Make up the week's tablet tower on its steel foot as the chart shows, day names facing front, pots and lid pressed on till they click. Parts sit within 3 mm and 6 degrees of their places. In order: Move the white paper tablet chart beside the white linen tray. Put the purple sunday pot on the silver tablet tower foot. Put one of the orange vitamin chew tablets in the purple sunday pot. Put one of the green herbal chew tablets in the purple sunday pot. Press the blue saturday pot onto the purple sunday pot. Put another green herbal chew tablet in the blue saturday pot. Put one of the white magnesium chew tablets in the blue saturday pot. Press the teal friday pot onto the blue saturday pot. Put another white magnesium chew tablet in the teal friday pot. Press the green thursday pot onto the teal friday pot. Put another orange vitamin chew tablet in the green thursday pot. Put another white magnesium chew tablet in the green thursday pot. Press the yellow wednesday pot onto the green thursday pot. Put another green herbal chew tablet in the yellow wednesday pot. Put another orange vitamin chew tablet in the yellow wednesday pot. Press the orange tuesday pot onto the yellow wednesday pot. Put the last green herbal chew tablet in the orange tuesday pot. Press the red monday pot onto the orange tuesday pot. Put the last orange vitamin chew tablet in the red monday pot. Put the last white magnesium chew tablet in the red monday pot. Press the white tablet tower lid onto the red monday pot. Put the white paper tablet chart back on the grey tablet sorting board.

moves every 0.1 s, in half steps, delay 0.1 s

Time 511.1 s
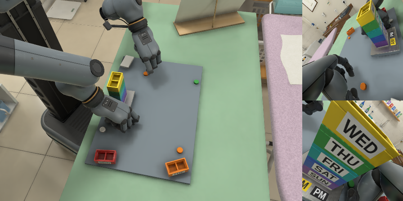C556 R467666342497600491596500472015t517524608i526568609m506544575r487540567e400547322 L488656394508600505453500588015t517476607i526432609m506456575r487459567e468616504

hold
R498508501
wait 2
R498492501504500500500
R497474499511500498500
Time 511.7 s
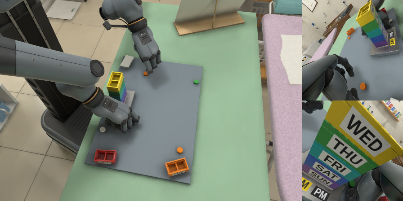C556 R467666342498600491596499471014t517525607i526568608m506544575r487540567e400548322 L488656394508600505453500588015t517476607i526432609m506456575r487459567e468616504

R501452497512500497500
R499438498511500498500
R498446501506500499500
R501462502
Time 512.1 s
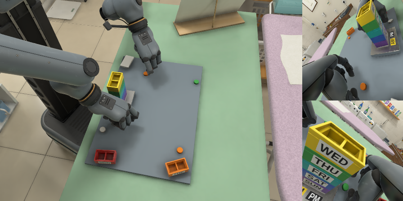C556 R467658342499600499596500471015t517524608i526568609m506544575r487540567e395541321 L488656394508600505453500588015t517476607i526432609m506456575r487459567e468616504

R502482499
hold
hold
hold
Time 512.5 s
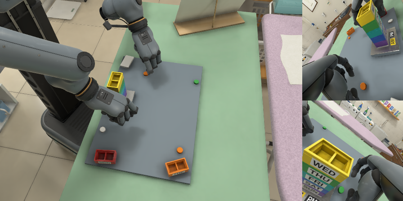C556 R467653342500600500596500471015t517524608i526568609m506544575r487540567e393537322 L488656394508600505453500588015t517476607i526432609m506456575r487459567e468616504

R498516501497500502500
R499534503492500502500e525522504
R499550503490500503500
R498554501489500502500
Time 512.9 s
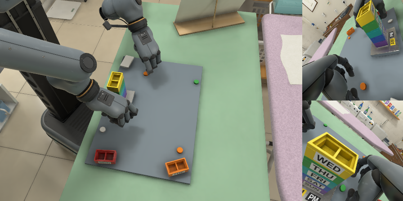C556 R467656343498600497596501471015t517524608i526568609m506544575r487540567e395539322 L488656394508600505453500588015t517476607i526432609m506456575r487459567e468616504

R498544501491500501500
R500528500
R500518500498500501500
R498514501498500501500
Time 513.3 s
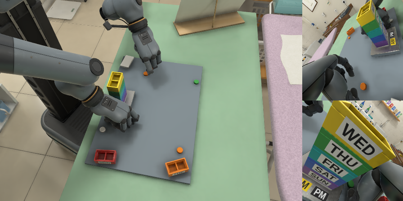C556 R467666343497600492596500471015t517524608i526568609m506544575r487540567e400547322 L488656394508600505453500588015t517476607i526432609m506456575r487459567e468616504

R498510501
hold
hold
R498494501506500499500
